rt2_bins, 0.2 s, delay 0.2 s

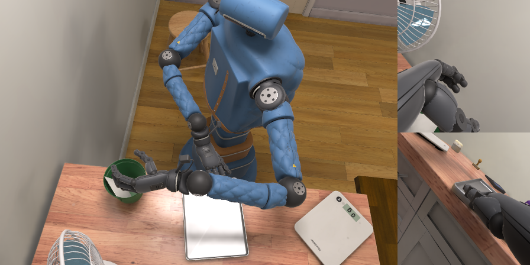R 262 344 1004, -4 25 -97, -4 97 26, 22, tips 58 103 74, 32 133 107, 6 150 104, -22 141 100. L 571 351 1324, 42 -89 -18, -90 -43 0, 62, tips 16 -7 123, 27 -86 124, 6 -86 124, -16 -86 121. Camera 543 742 2161, -21 -44 -87, -94 32 7

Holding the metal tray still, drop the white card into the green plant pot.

0 133 110 146 128 128 128 191 128 128 128 129 136 121 128 128 127 128 128 128 127 128 129 128 128 128 89 128 128 128 128 128 128 128 128 128 128 128 128
